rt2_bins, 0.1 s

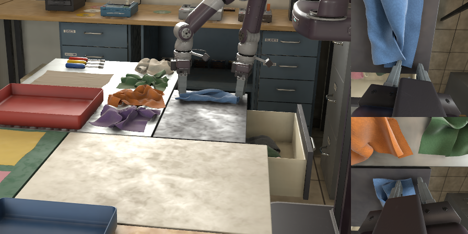R 553 44 820, 0 3 -100, 19 -98 -2, 42. L 329 46 818, 9 1 -100, -16 -99 -3, 42. Base. Camera 327 2074 1456, 11 -93 -34, -99 -13 2

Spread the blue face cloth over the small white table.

0 128 128 126 128 128 128 140 129 127 127 128 128 128 140 128 128 128
